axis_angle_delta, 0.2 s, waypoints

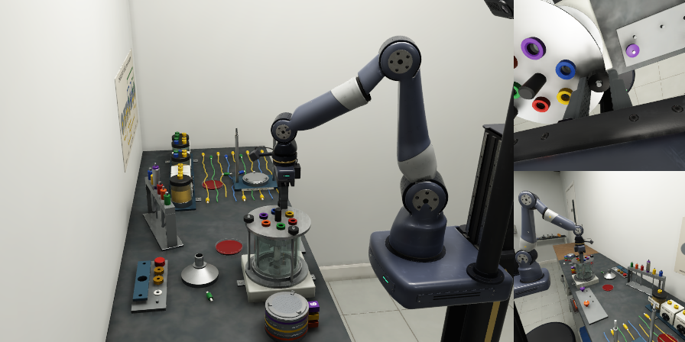R 417 -124 1068, 0 0 -100, -8 -100 0, 27. Base. Camera 674 1135 1713, -13 -91 -39, -99 14 0

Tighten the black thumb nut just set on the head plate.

position: 0.0 0.1 0.1; rotation: -0.05 0.19 -0.98 0.2; gripper: 2.0
base: 0.0 0.0 0.0
